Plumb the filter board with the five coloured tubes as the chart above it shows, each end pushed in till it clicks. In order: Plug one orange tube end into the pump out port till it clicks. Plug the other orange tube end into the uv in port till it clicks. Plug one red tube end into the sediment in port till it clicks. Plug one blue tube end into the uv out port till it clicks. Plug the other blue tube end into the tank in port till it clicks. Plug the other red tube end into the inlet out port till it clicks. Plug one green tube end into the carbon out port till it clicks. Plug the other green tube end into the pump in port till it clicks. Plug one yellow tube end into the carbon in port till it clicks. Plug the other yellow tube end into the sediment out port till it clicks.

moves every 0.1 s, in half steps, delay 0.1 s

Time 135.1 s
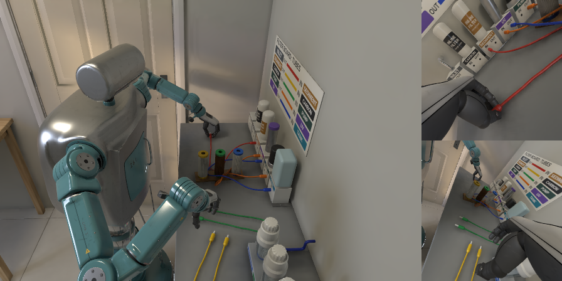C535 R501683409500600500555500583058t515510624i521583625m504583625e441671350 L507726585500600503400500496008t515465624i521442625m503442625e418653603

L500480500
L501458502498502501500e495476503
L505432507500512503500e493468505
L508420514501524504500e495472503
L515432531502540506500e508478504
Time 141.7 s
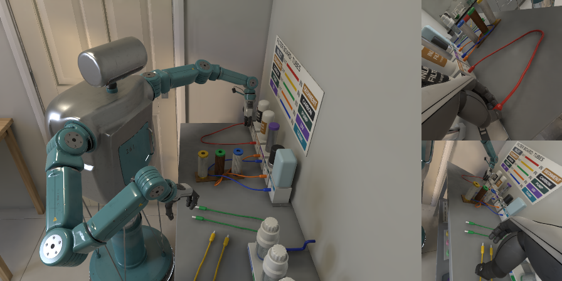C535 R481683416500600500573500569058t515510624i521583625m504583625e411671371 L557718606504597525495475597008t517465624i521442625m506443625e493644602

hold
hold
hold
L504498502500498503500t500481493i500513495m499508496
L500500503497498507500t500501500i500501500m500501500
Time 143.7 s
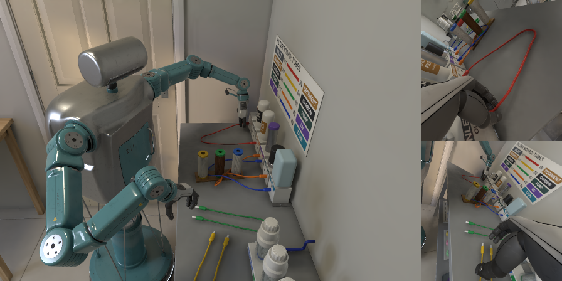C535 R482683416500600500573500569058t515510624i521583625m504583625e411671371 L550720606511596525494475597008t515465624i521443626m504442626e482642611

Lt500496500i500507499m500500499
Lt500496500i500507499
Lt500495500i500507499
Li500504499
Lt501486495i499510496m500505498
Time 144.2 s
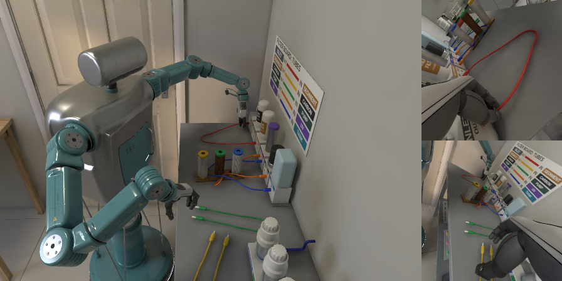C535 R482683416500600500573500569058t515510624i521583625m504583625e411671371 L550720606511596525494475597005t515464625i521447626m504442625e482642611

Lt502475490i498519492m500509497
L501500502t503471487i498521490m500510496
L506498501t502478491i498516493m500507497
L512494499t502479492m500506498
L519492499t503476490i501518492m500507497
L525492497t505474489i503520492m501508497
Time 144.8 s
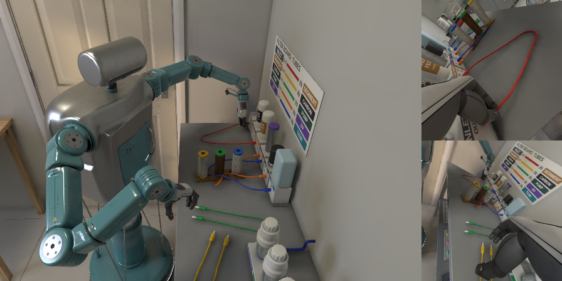C535 R481683416500600500573500569058t515510624i521583625m504583625e411671371 L550719606510596525495475597002t513463624i516448626m504444625e483642610

L529492497t505471487i502522490m501509496
L532492497t503468485i499524489m500510495
L530494498
L526496499t500470485
L526496499m501511495
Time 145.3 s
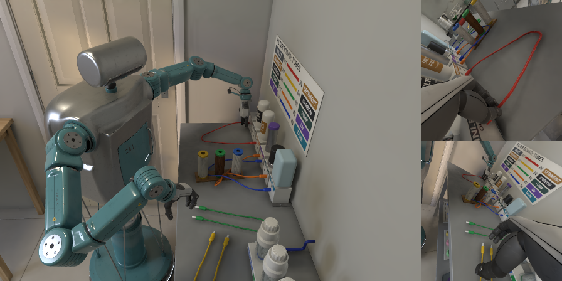C535 R481683416500600500573500569058t515510624i521583625m504583625e411671371 L553718606509596525495475597000t520461624i521450626m503444625e486642608

hold
L523496498
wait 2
L523494498
hold
L526494499
L530494498
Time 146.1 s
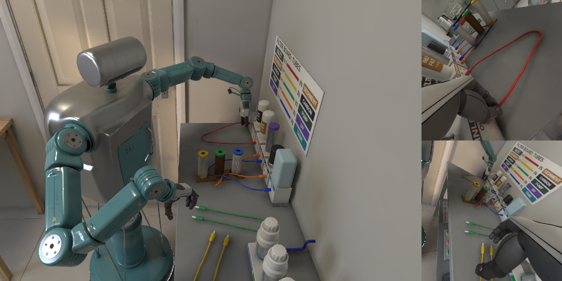C535 R481683416500600500573500569058t515510624i521583625m504583625e411671371 L553718606509596525495475597000t521460624i521449626m504444625e486642608

L530496498
hold
L529498499
hold
hold
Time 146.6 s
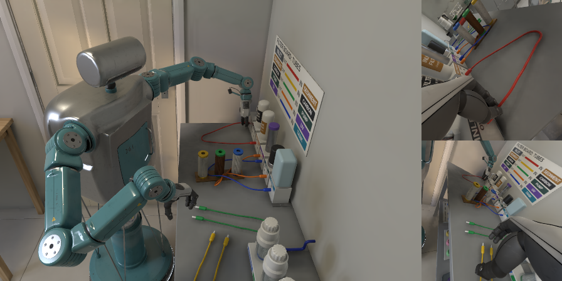C535 R481683416500600500573500569058t515510624i521583625m504583625e411671371 L553718606509596525495475597000t521460624i521449626m504444625e487643607

hold
hold
L503496500t498474488i498519491m501508496
L485498503t496490495i499505497m501500498
L485500503t494508500i500487501m500491500
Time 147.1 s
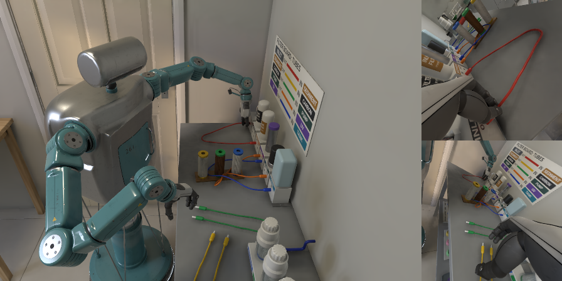C535 R482683416500600500573500569058t515510624i521583625m504583625e411671371 L553719606511596525495475597000t521459624i521449626m504443625e484642609

L490494500t494515501i500481501m500489500
L499470496t495516501i501483499m500490500
L501444492i500492499m500495500
L470432485500506500500t499503500i500499499
L433430474498514501500
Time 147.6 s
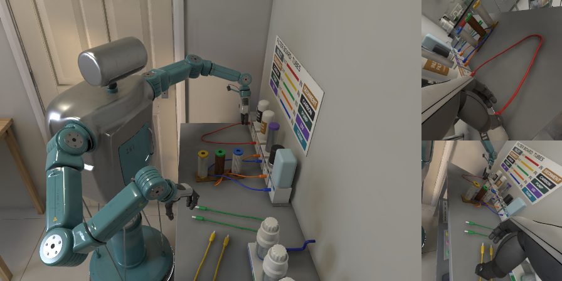C535 R482683416500600500573500569058t515510624i521583625m504583625e411671371 L552711605511596525495475597029t514475624i521431625m504432625e482641611

L427440448496532501500t501499500
L442452424494548502500
L456462409492558506500
L462466407492562506500
L464466406492562506500
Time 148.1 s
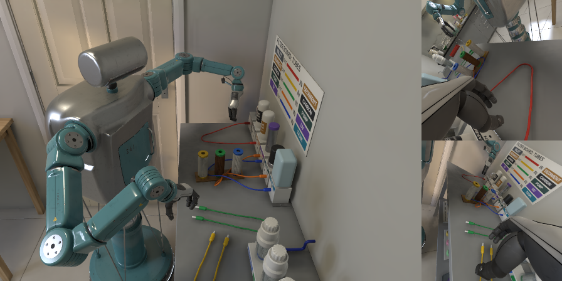C535 R482683416500600500573500569058t515510624i521583625m504583625e411671371 L536698588518597516530479593028t515475624i521432625m504432625e470640618

L462466407493562507500
L465466408493562507500
L466466409493562507500
Re500500500 L465464408494560509500e552478466
L465466408497560510500e556474458
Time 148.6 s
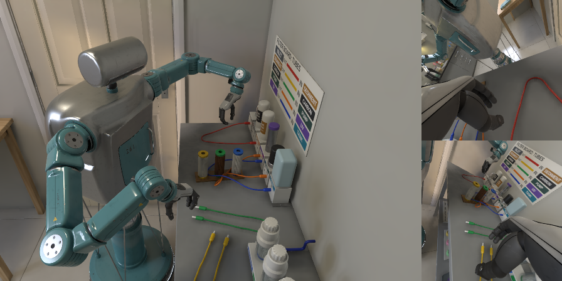C535 R482683416500600500573500569058t515510624i521583625m504583625e411671371 L526688561516599499580488559028t515475624i521432625m504432625e482637611

L466464409499560508500e562474449
L465466408499560508500e561474445
L466466406499560508500
L467466408500560510500
L469468410500558510500
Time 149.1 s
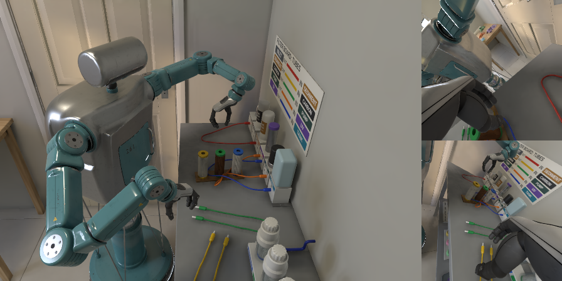C535 R482683416500600500573500569058t515510624i521583625m504583625e411671371 L517680539507599493599494514028t515475624i521432625m504432625e495631599

L470470416500554507500e552474415
L473474431502544506500e539474426
L480480451501532504500
L491490472500518503500
hold
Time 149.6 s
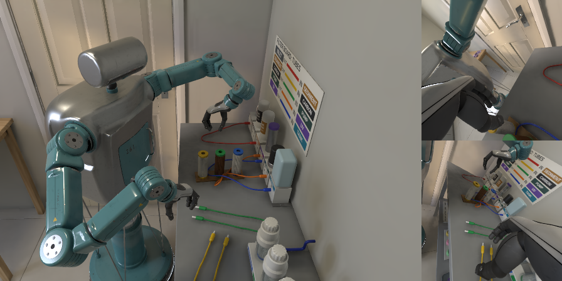C535 R482683415500600500573500569058t515510624i521583625m504583625e411671371 L510673521498600493597500474028t515475624i521432625m504432625e506625580

L500500500
hold
hold
B502496500
B507486498
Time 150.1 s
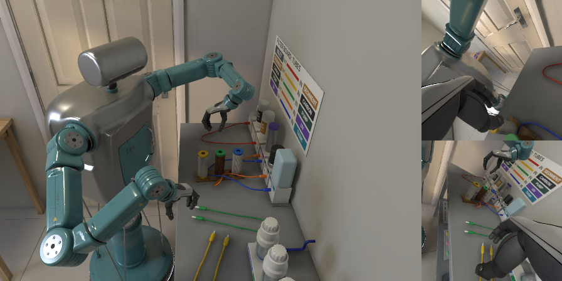C535 R482683415500600499573500569058t515510624i521583625m504583625e411671370 L510673521498600493596500473028t515475624i521432625m504432625e507625577

B513473495
B519461493
L500500493 B523453492
B525450492
B524453492
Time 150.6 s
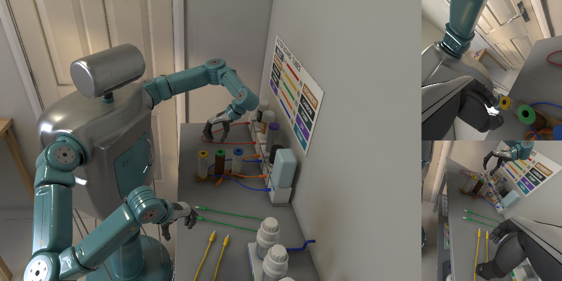C535 R481683390500600500574500567058t515510624i521583625m504583625e409671347 L512673494498600493596500471028t515475624i521432625m504432625e511625551

B520460493
B514470495
B508484497
hold
hold
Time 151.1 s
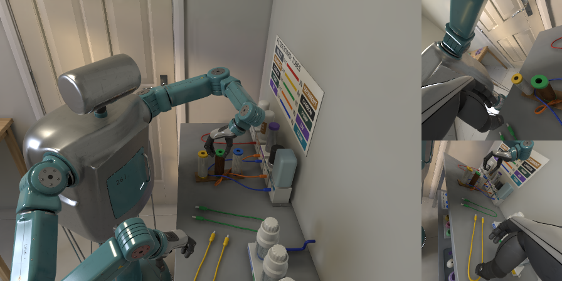C535 R480684372500600500575500566058t515510624i521583625m504583625e408671331 L513673476498600493595500469028t515475624i521432625m504432625e513625534

hold
hold
hold
hold
hold
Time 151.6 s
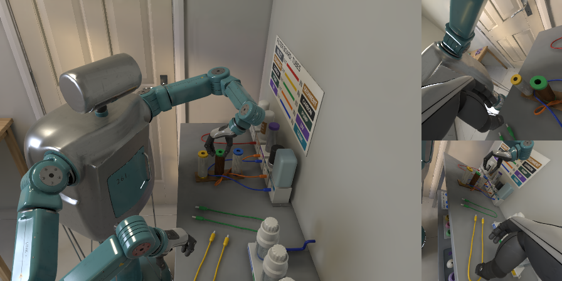C535 R481683374500600500575500566058t515510624i521583625m504583625e408671332 L513673478498600493595500469028t515475624i521432625m504432625e513625535

L496516483500516497500
L493532466501532494500
L488550448503550493500
L482560439501562492500e523514411
L475566437501570492500e517510403
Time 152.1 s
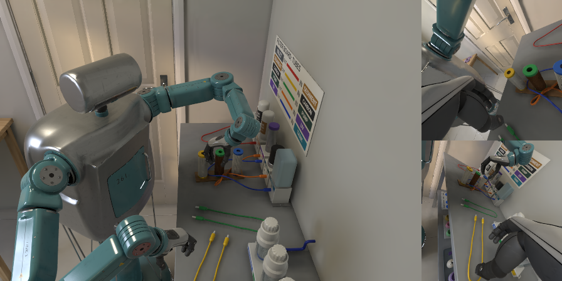C535 R481683373500600500575500566058t515510624i521583625m504583625e408671332 L512681470500600494584497445028t515475624i521432625m504432625e516627526

L472564439503570493500e509500401
L468562444502570496500e502500401
L466560448502570499500
L463558450503572500500
L461556454503570500500
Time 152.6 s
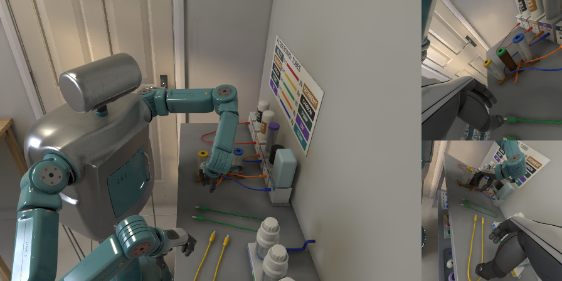C535 R481683373500600500575500566058t515510624i521583625m504583625e408671332 L502699454500600497528497404028t515475624i521432625m504432625e517631496

L461550459504564502500e486522427
L464544466504558502500e483518434
L470534475502544503500
L479524483502532503500
L490512492501516502500
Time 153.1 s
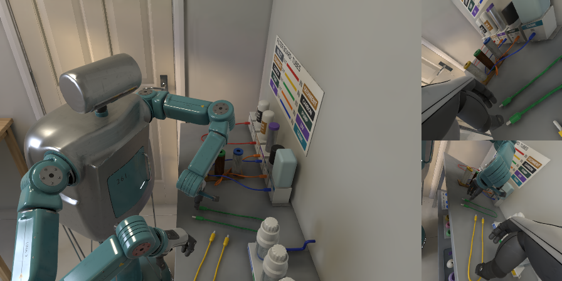C535 R481683373500600500575500566058t515510624i521583625m504583625e408671332 L494709446497600501482500402028t515475624i521432625m504432625e514636481

L496504498
L499500498499500498500
hold
hold
hold
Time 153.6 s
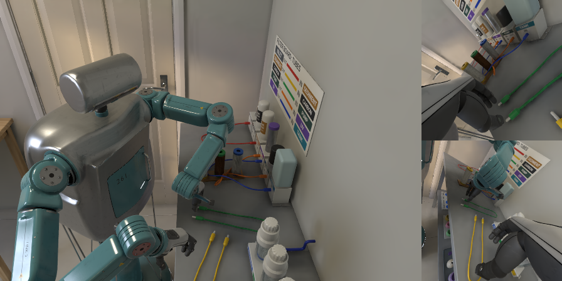C535 R481683373500600500575500566058t515510624i521583625m504583625e408671332 L493710445497600501479500402028t515475624i521432625m504432625e513636480

L510524498
L518550495
L517564493
L514562495500498500500
L508550497
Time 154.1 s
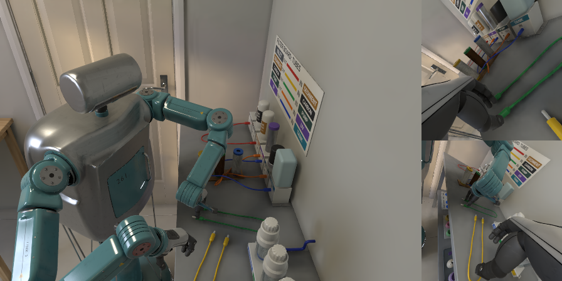C535 R481683373500600500575500566058t515510624i521583625m504583625e408671332 L496719444497600501480500402028t515475624i521432625m504432625e513642479

L503536500e495516493
L500520500
hold
hold
Lt500498500i500502500m500502500
Lt500495500i500504500m500505500
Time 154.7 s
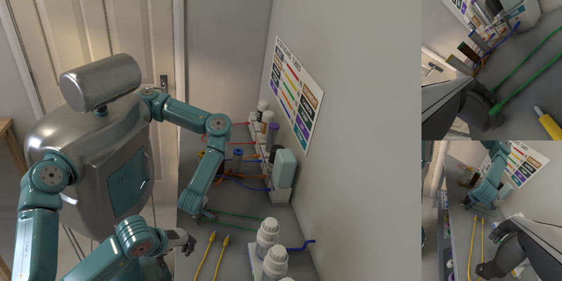C535 R481683373500600500575500566058t515510624i521583625m504583625e408671332 L497726444497600501480500402028t515474624i521432625m504432625e512646478

Li500504500
Lt500496500i500504500m500505500
Lt500496500i500504500m500505500
Lt500496500i500504500m500505500
Lt500496500i500504500m500505500
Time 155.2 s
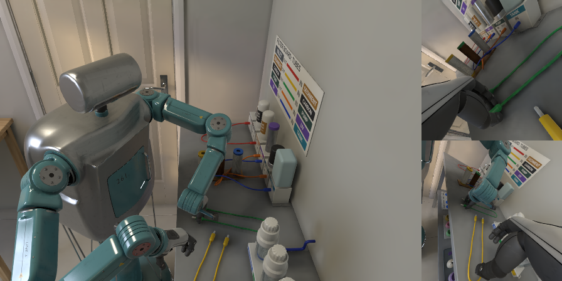C535 R481683373500600500575500566058t515510624i521583625m504583625e408671332 L497726444497600501480500402014t516468624i521438625m504439625e512646478

Lt500501500i500504500m500500499
Lt500499500i500501500m500501500
Lt501484495i500509497m500505498
Lt503469486i499517492m501510495
Lt505461479i499524488m501514493
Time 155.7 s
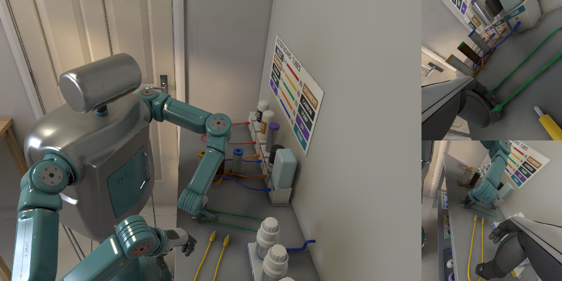C535 R481683373500600500575500566058t515510624i521583625m504583625e408671332 L497726444497600501480500402010t516466624i521441625m504441625e512646478

Lt505463480
Lt504464481i499525488m500514493
hold
hold
hold
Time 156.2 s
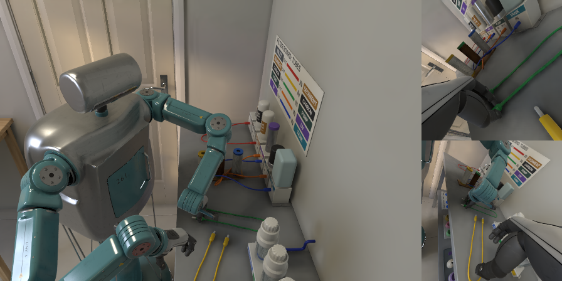C535 R481683373500600500575500566058t515510624i521583625m504583625e408671332 L497726444497600501480500402008t516464624i522441625m504442625e512646478

L500480500
L500458500
L503432500500490500500
L506414501500478500500
L508398504501464502500e509446523
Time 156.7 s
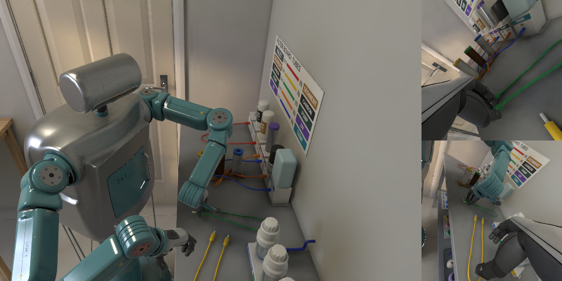C535 R481683373500600500575500566058t515510624i521583625m504583625e408671332 L497713444497600500487500401008t516464624i523442625m504442625e513639480

L511390505501456502500e508440529
L511386505500452503500e506440533
L511386505500450503500e500432532
L511388505501450502500e493422529
L511388505501450502500e490428531
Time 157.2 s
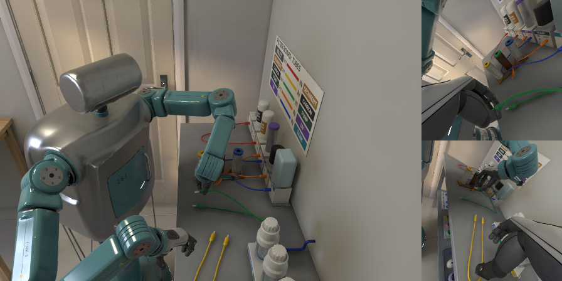C535 R481683373500600500575500566058t515510624i521583625m504583625e408671332 L500684446496600498530500405008t516464624i523442625m504442625e514622488

L511388505501450502500e490442531
L512388506498450501500e491452533
L514390510498448501500e490454534
L515390514500446503500e486450539
L514402527501442502500e487458548
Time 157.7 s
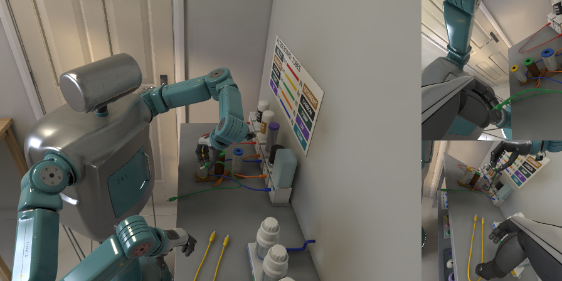C535 R481683373500600500575500566058t515510624i521583625m504583625e408671332 L503657447496600496566499425008t516464624i523442625m504442625e512610496

L518418539500440500500e489466564
L521434551498438501500
L523446557498436501500
L520452559498436501500
L520452559498438501500
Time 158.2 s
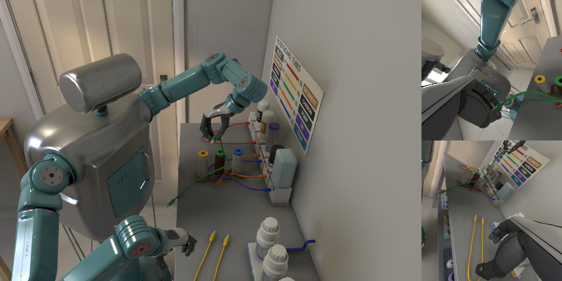C535 R481683373500600500575500566058t515510624i521583625m504583625e408671332 L508638459498600493596500472008t516464624i523442625m504442625e509603513

L521452558498438501500
L520454557500440500500
L517462549500450500500e475496562
L512470538500462500500e476494546
L507482520500478500500
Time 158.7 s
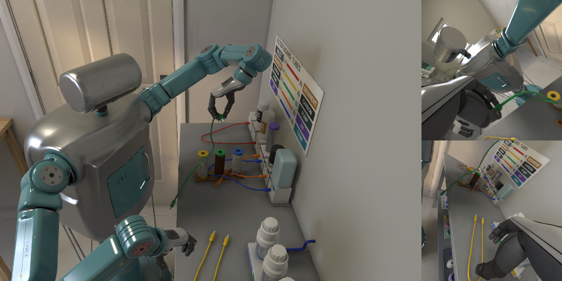C535 R481683374500600500575500566058t515510624i521583625m504583625e408671332 L513627473502600491598500522008t516464624i523442625m504442625e504602534

hold
hold
hold
hold
B499501500
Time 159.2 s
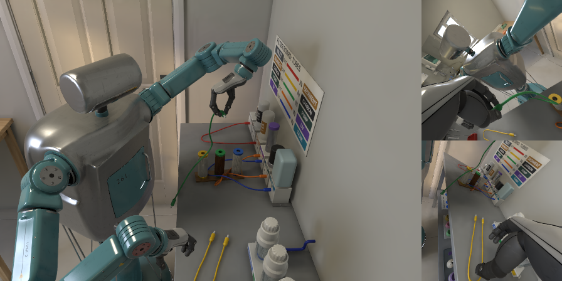C535 R481683373500600500575500566058t515510624i521583625m504583625e408671332 L514625474502600492596500528008t516464624i523442625m504442625e502601537

Lt505464481i497525487m501515493 B497508506
B492521516
B486535527
B482544534
B481546536
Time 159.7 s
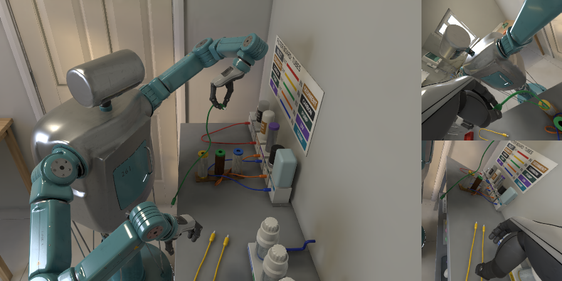C535 R487683394500600500570500571058t515510624i521583625m504583625e418671347 L513625497503600492594500535007t517465624i520441625m503443624e497601558

B482542532
B487532524
B493517513
hold
Lt502464481m502512494
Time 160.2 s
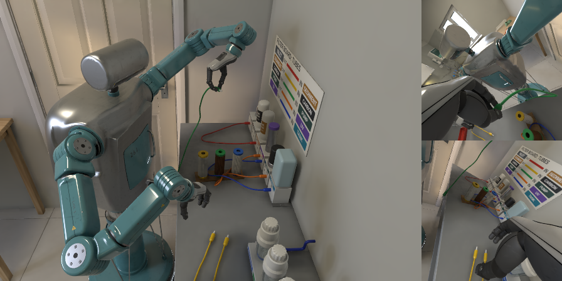C535 R492683416500600499565501576058t515510624i521583625m504583625e426671364 L510626521504600492591500542007t517465624i520441625m503444624e489601581

hold
L501500504
hold
hold
hold
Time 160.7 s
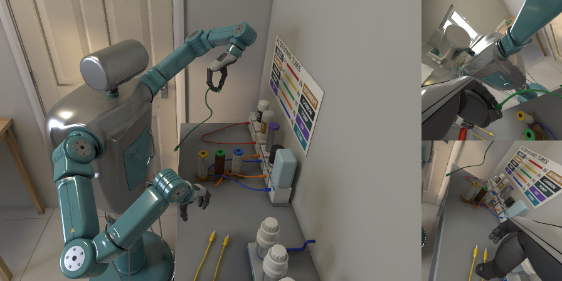C535 R492683415500600500565500576058t515510624i521583625m504583625e426671363 L510625520504600492591500542007t517465624i520441625m505443625e490601580

hold
hold
hold
hold
Lt501464481
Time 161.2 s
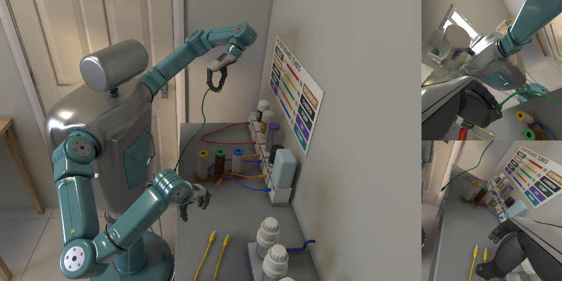C535 R492683415500600500565500576058t515510624i521583625m504583625e426671363 L510625520504600492591500542007t517465624i520441625m505443625e490601580

hold
hold
hold
hold
hold
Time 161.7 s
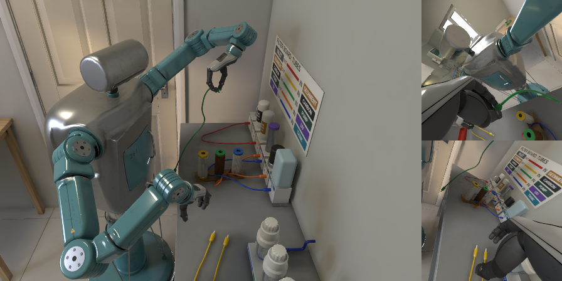C535 R492683415500600500565500576058t515510624i521583625m504583625e426671363 L510625520504600492591500542007t517465624i520441625m505443625e490601580

L508488514500488500500
L516476530500472500500
L524462549499456498500
L530452560499446498500
L533446565499442498500e466492531
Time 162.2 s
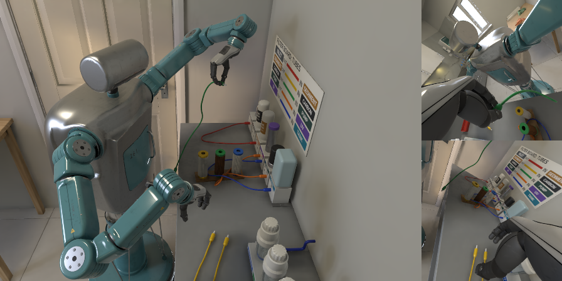C535 R492683415500600500565500576058t515510624i521583625m504583625e426671363 L515618529507600493575500566007t517465624i520441625m505443625e486602586

L534446566499440498500t500464481
L537444567499438498500
L537446567499438498500
L536448565500440497500
L531450561500444497500
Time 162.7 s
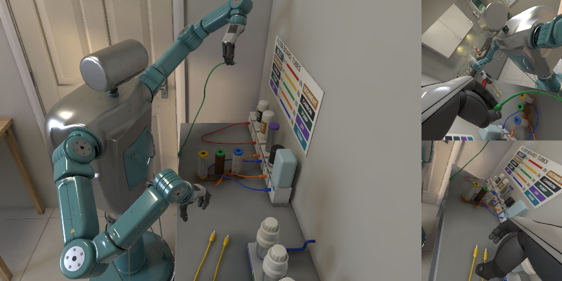C535 R492683415500600500565500576058t515510624i521583625m504583625e426671363 L525604546511599496530501595008t516465624i520442625m505442625e479599590

L524458549500454497500
L520470535502464499500
L511484519502480499500
L505494507
hold
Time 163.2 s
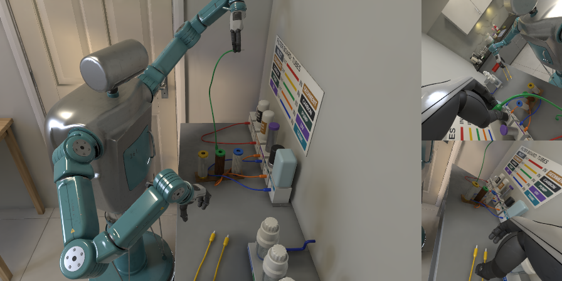C535 R492683415500600500565500576058t515510624i521583625m504583625e426671363 L529597555513599499504500600008t515464624i520442625m505442625e477596590

hold
hold
hold
hold
hold
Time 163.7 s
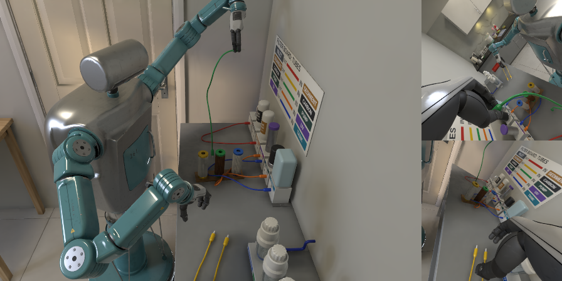C535 R492683415500600500565500576058t515510624i521583625m504583625e426671363 L529597554513599500504500600008t515464624i520442625m505442625e477596590

L500500497
hold
hold
hold
hold
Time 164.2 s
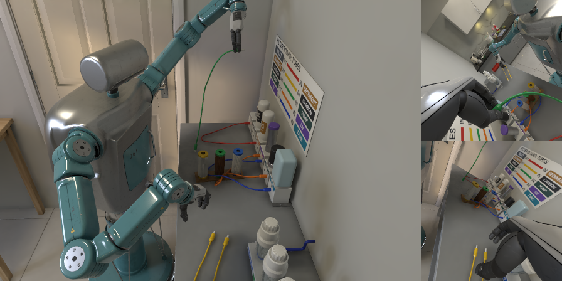C535 R492683415500600500565500576058t515510624i521583625m504583625e426671363 L529597554513599500504500600008t515464624i520442625m505442625e477596590

Lm500515492
hold
hold
hold
hold
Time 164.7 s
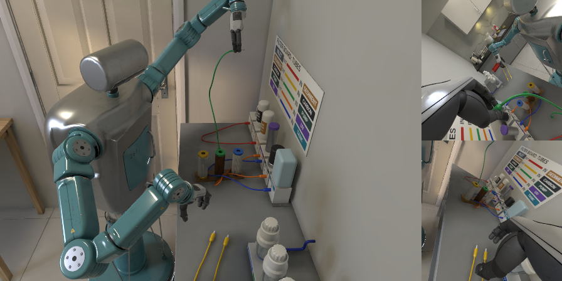C535 R492683415500600500565500576058t515510624i521583625m504583625e426671363 L529597554513599500504500600008t515464624i520442625m504442625e477596590

hold
hold
hold
hold
hold
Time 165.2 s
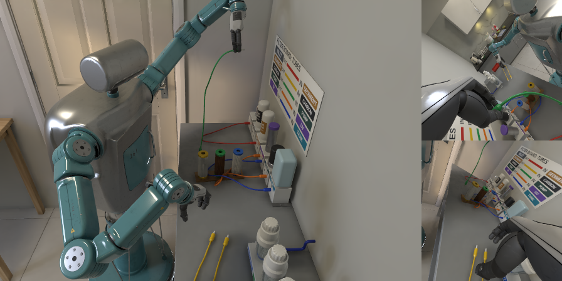C535 R492683415500600500565500576058t515510624i521583625m504583625e426671363 L529597554513599500504500600008t515464624i520442625m504442625e477596590

hold
hold
hold
hold
hold
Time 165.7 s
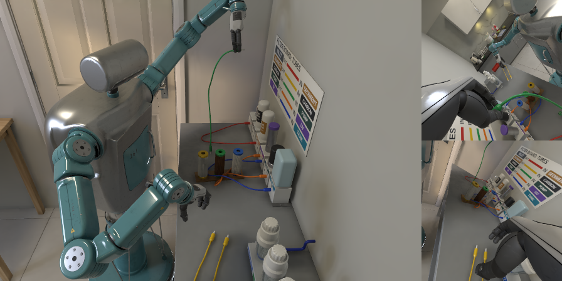C535 R492683415500600500565500576058t515510624i521583625m504583625e426671363 L529597554513599500504500600008t515464624i520442625m504442625e477596590

hold
hold
hold
Lt503465482
hold
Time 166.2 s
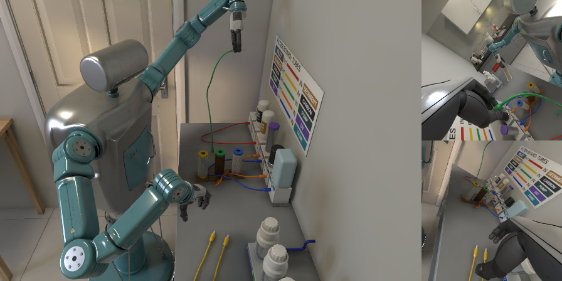C535 R492683415500600500565500576058t515510624i521583625m504583625e426671363 L529597554513599500504500600008t515465624i520442625m504442625e477596590

hold
hold
hold
hold
hold
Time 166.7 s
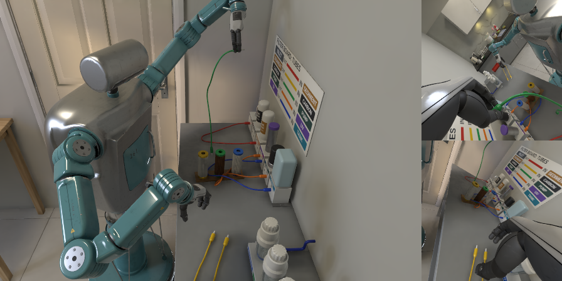C535 R492683415500600500565500576058t515510624i521583625m504583625e426671363 L529597554513599500504500600008t515465624i520442625m504442625e477596590

hold
hold
hold
hold
hold
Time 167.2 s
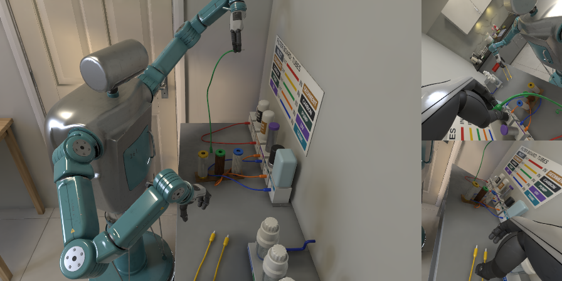C535 R492683415500600500565500576058t515510624i521583625m504583625e426671363 L529597554513599500504500600008t515465624i520442625m504442625e477596590

hold
hold
hold
hold
hold
L502518506
